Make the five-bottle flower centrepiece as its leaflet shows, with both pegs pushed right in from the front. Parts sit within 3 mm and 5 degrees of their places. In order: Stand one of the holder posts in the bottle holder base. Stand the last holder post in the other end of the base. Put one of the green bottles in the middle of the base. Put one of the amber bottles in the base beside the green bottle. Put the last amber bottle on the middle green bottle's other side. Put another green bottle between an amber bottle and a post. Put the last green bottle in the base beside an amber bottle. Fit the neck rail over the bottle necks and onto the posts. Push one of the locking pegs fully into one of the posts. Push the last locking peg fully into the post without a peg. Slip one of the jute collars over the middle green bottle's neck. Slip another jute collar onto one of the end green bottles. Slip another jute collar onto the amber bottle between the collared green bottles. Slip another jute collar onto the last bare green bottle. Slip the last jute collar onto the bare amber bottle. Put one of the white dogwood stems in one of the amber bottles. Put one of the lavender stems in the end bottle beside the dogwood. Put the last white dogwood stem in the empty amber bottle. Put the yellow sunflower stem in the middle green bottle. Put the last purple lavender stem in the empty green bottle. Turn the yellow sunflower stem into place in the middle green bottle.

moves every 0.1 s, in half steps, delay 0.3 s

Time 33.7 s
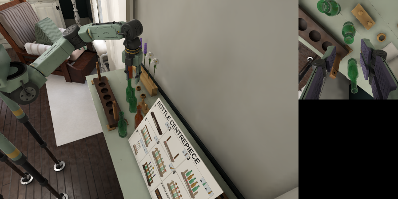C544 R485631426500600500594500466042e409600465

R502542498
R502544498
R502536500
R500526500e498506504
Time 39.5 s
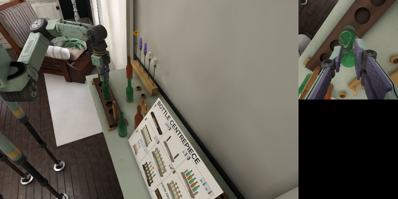C544 R443647445500600500542500591021e362600481

R500510500
R500512500
R500512500500500500519
R500508500
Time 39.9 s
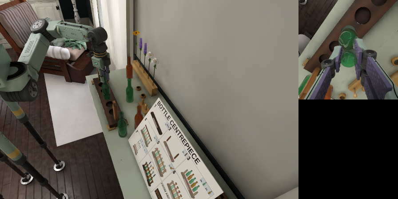C544 R443649445500600500542500591021e362602481

hold
hold
hold
hold
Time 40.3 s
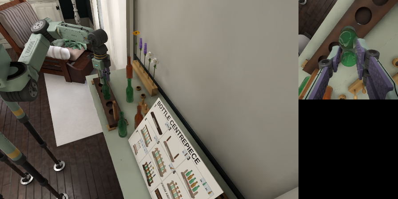C544 R443651445500600500542500591030e362603482

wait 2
R500480500
R500460500e499478492
R502448502500498500500e499472490
R505450508500496500503e501474490
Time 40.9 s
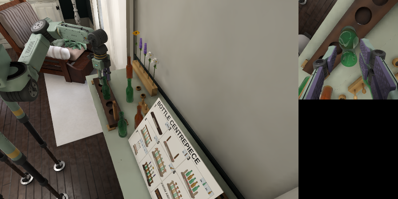C544 R443651445500600500542500591040e362603482

R514458527500492500500
R523470547500486500500
R533484570500478500500
R540494585500470500500e516496497
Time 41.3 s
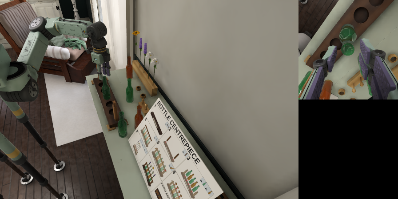C544 R444642446500600500541500591040e362598480

R545500595500462500500e522494497
R547500595502458500500e528496496
R547500597502456500500e536498496
R547502597502454498500e540500495
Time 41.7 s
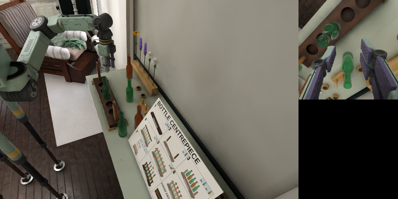C544 R450637460500600500527500596043e365597479

R547502597502454498500e546502495
R547502597502456498500e552504492
R547502595502460500500
R544504591502466500500
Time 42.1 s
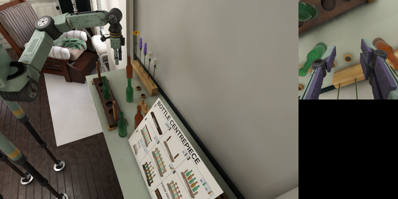C544 R460637480499600499495501600043e372597478

R539510580504474500500
R530516564504480498500
R519524537504488498500
R509528519502494498500
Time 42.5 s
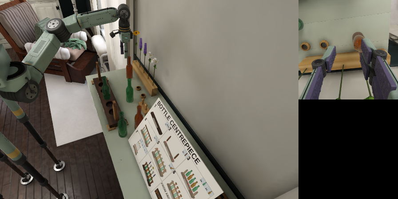C544 R469637499499600498467501594043e386599476

R504518506
hold
hold
hold
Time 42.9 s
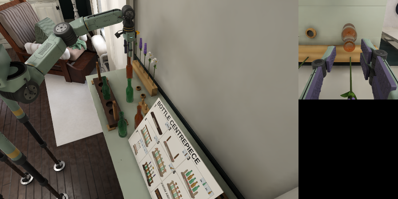C544 R474642509500600499458500591043e393602476

R498518498
R498538498e489508509
R498546498
R498540500
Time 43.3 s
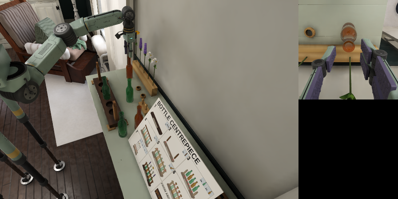C544 R474643509500600500458500591043e392603476

R498530500
R500522500500500500471
R500512500
R500506500
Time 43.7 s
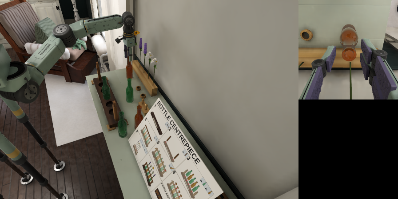C544 R473650509500600500458500591043e390606478

R500502500
hold
hold
hold
